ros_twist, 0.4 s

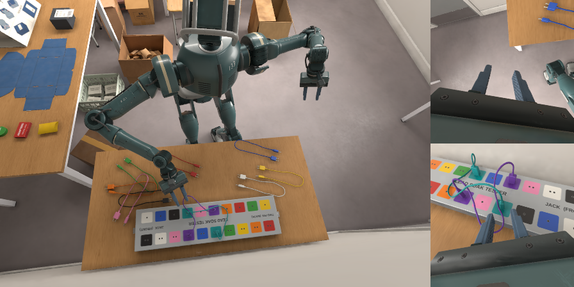R 524 -315 102, 77 8 -63, 21 -97 14, 32. L 315 398 256, 35 13 -93, -53 -79 -31, 42. Base. Camera 697 -267 1045, -37 18 -91, 36 93 4

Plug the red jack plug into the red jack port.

right_twist: {linear: {x: -0.038, y: -0.001, z: 0.033}, angular: {x: -0.52, y: 0.08, z: 0.49}}
right_gripper: {position: 0.032}
left_twist: {linear: {x: 0.000, y: 0.000, z: 0.000}, angular: {x: 0.00, y: 0.00, z: 0.00}}
left_gripper: {position: 0.042}
cmd_vel: {linear: {x: 0.000, y: 0.000}, angular: {z: 0.000}}
